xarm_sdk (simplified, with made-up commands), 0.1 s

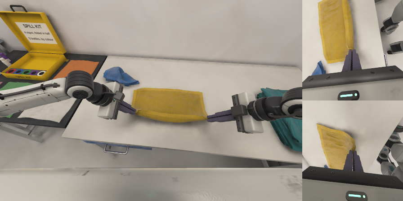R 360 -271 905, 28 34 -90, -96 10 -26, 4. L 400 88 905, 20 -40 -90, -96 11 -26, 3. Base. Head 0 54. Camera 143 0 1351, 58 0 -81, 0 -100 0
right.set_servo_cartesian([360.2, -270.6, 904.8, -164.0, 21.0, -90.3])
right.set_gripper_position(25)
left.set_servo_cartesian([399.8, 87.9, 905.1, -164.0, -21.2, -102.2])
left.set_gripper_position(18)
base.move(0.0, 0.0, 0.0)
head.move(-0.1, 54.4)

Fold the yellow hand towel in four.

right.set_servo_cartesian([352.2, -269.6, 901.8, -164.1, 21.0, -90.3])
right.set_gripper_position(9)
left.set_servo_cartesian([391.8, 91.9, 902.1, -164.1, -21.2, -102.1])
left.set_gripper_position(0)
head.move(0.1, 54.4)
